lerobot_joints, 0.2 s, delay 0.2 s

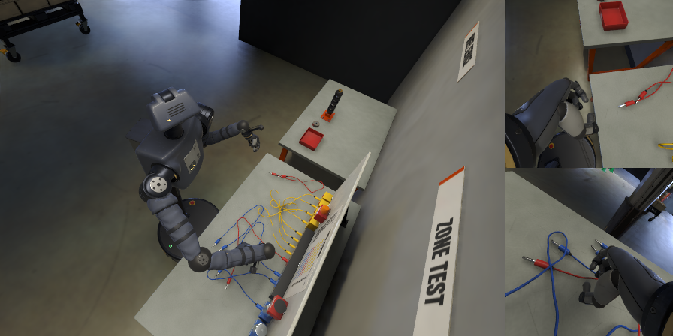R joints 61 33 -82 66 90 -107 -131, 464 -276 42, -4 -20 -98, -98 20 0, 16, tips 17 25 107, 17 68 107, 6 43 74, -10 40 66, -22 39 59. L joints -14 13 28 138 16 -103 86, 364 375 138, 44 -42 -79, -9 -90 43, 14, tips 17 -27 107, 17 -67 108, 6 -44 74, -10 -40 66, -21 -39 59. Torso joints 813. Base. Camera 482 -579 1311, -8 57 -82, 95 29 11
{"right_j1.pos": 61.2, "right_j2.pos": 33.4, "right_j3.pos": -82.4, "right_j4.pos": 65.8, "right_j5.pos": 90.1, "right_j6.pos": -106.7, "right_j7.pos": -131.0, "right_grip.pos": 17, "right_thumb_x.pos": 17.0, "right_thumb_y.pos": 24.8, "right_thumb_z.pos": 106.7, "right_index_x.pos": 17.2, "right_index_y.pos": 68.1, "right_index_z.pos": 107.3, "right_middle_x.pos": 6.4, "right_middle_y.pos": 43.3, "right_middle_z.pos": 74.1, "right_ring_x.pos": -9.7, "right_ring_y.pos": 40.5, "right_ring_z.pos": 65.6, "right_little_x.pos": -21.6, "right_little_y.pos": 39.4, "right_little_z.pos": 59.3, "left_j1.pos": -14.4, "left_j2.pos": 13.3, "left_j3.pos": 28.2, "left_j4.pos": 138.4, "left_j5.pos": 16.2, "left_j6.pos": -102.8, "left_j7.pos": 86.4, "left_grip.pos": 14, "left_thumb_x.pos": 17.1, "left_thumb_y.pos": -26.6, "left_thumb_z.pos": 106.8, "left_index_x.pos": 17.3, "left_index_y.pos": -67.2, "left_index_z.pos": 107.6, "left_middle_x.pos": 6.2, "left_middle_y.pos": -43.7, "left_middle_z.pos": 74.0, "left_ring_x.pos": -9.9, "left_ring_y.pos": -40.0, "left_ring_z.pos": 65.9, "left_little_x.pos": -21.0, "left_little_y.pos": -39.2, "left_little_z.pos": 59.4, "t1.pos": 813.4, "forward.pos": 0.0, "left.pos": 0.0, "turn_left.pos": 0.0}

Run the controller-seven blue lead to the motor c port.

{"right_j1.pos": 60.3, "right_j2.pos": 34.1, "right_j3.pos": -82.6, "right_j4.pos": 65.7, "right_j5.pos": 89.3, "right_j6.pos": -105.6, "right_j7.pos": -133.1, "right_grip.pos": 17, "right_thumb_x.pos": 17.0, "right_thumb_y.pos": 24.1, "right_thumb_z.pos": 107.1, "right_index_x.pos": 17.2, "right_index_y.pos": 68.0, "right_index_z.pos": 107.3, "right_middle_x.pos": 6.4, "right_middle_y.pos": 43.6, "right_middle_z.pos": 73.5, "right_ring_x.pos": -9.7, "right_ring_y.pos": 40.4, "right_ring_z.pos": 65.5, "right_little_x.pos": -21.4, "right_little_y.pos": 39.4, "right_little_z.pos": 59.3, "left_j1.pos": -14.4, "left_j2.pos": 13.3, "left_j3.pos": 28.1, "left_j4.pos": 138.4, "left_j5.pos": 16.2, "left_j6.pos": -102.8, "left_j7.pos": 86.4, "left_grip.pos": 14, "left_thumb_x.pos": 17.0, "left_thumb_y.pos": -26.3, "left_thumb_z.pos": 106.1, "left_index_x.pos": 17.3, "left_index_y.pos": -66.8, "left_index_z.pos": 108.2, "left_middle_x.pos": 6.2, "left_middle_y.pos": -43.8, "left_middle_z.pos": 74.2, "left_ring_x.pos": -10.0, "left_ring_y.pos": -40.5, "left_ring_z.pos": 65.8, "left_little_x.pos": -21.4, "left_little_y.pos": -39.1, "left_little_z.pos": 58.8, "t1.pos": 813.4, "forward.pos": 0.0, "left.pos": 0.0, "turn_left.pos": 0.0}
